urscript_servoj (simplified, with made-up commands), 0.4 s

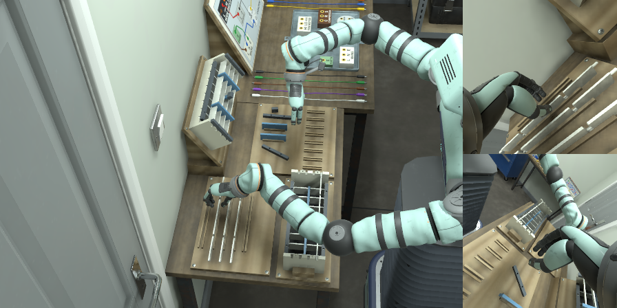R joints 77 66 -50 95 140 -88 -21, 519 -171 172, 0 0 -100, -1 100 0, 14, tips 12 26 104, 18 53 106, 3 53 105. L joints 78 25 -55 58 47 -68 73, 734 73 44, 18 0 -98, -98 0 -18, 18, tips 13 -24 104, 18 -54 105, 4 -55 105. Torso joints 182. Base. Camera 462 1104 1523, 13 -63 -76, -99 -14 -6
right: servoj([1.3496, 1.1524, -0.8731, 1.6653, 2.4473, -1.5360, -0.3604])
right: rq_move(210)
right: set_thumb([0.012, 0.026, 0.104])
right: set_index([0.018, 0.053, 0.106])
right: set_middle([0.003, 0.053, 0.105])
left: servoj([1.3678, 0.4352, -0.9564, 1.0079, 0.8284, -1.1874, 1.2702])
left: rq_move(199)
left: set_thumb([0.013, -0.024, 0.104])
left: set_index([0.018, -0.054, 0.105])
left: set_middle([0.004, -0.055, 0.105])
set_torso([0.182])
set_base([0.000, 0.000, 0.0000])

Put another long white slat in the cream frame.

right: set_thumb([0.012, 0.025, 0.104])
left: servoj([1.3455, 0.4169, -0.9656, 0.9810, 0.7846, -1.1454, 1.2834])
left: rq_move(228)
left: set_thumb([0.013, -0.028, 0.104])
left: set_index([0.018, -0.048, 0.105])
left: set_middle([0.004, -0.049, 0.105])
set_base([0.000, 0.000, 0.0002])
